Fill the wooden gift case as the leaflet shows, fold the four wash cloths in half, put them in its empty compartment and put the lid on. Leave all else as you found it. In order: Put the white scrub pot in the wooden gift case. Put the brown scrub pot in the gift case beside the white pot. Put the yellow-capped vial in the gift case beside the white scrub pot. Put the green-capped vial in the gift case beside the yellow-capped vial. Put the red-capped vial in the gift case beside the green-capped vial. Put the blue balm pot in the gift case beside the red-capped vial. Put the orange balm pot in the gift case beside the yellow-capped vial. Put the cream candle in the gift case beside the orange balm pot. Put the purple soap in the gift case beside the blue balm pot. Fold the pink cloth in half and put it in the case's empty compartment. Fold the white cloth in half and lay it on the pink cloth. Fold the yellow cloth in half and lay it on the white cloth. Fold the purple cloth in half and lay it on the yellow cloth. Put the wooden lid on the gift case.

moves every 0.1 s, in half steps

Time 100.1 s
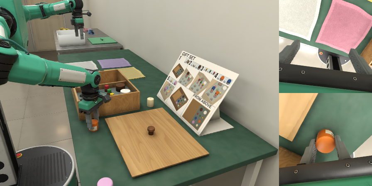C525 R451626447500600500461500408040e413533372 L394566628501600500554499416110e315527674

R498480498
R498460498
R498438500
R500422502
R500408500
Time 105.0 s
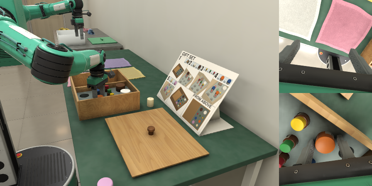C525 R451616487500600500461500408051e439543397 L394566628501600500554499416110e314527674

R498478500
R500456500
R502434500
R508424503
R537432511
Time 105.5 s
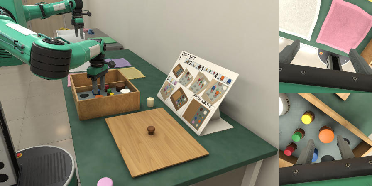C525 R453602487500600500461500408051e439539396 L394566628501600500554499416110e314527674

R570448518500500500503
R592472522
R598490524e532494545
R603498525
R601498525500500498503
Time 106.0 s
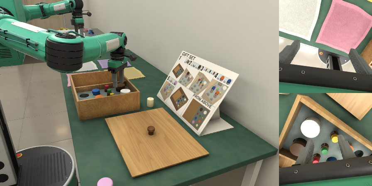C525 R478597494499600500461500408057e446536405 L394566628501600500554499416110e314527674

R601500525
R603500525
R605500525
R600502523498500498503
R592512522
